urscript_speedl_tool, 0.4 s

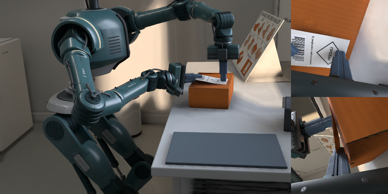R 179 374 1391, 89 10 44, -13 99 4, 0. L 270 374 1367, 1 100 -1, 96 -1 -28, 0. Base. Camera 1296, -2 30 95, 100 5 0

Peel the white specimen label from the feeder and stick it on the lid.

speedl(in_tool([0.000, 0.000, 0.000, 0.00, 0.00, 0.00]), a=5) # right
rq_move(254) # right
speedl(in_tool([0.001, 0.001, 0.016, 0.00, 0.00, 0.00]), a=5) # left
rq_move(255) # left
set_base([0.000, 0.000, 0.000])
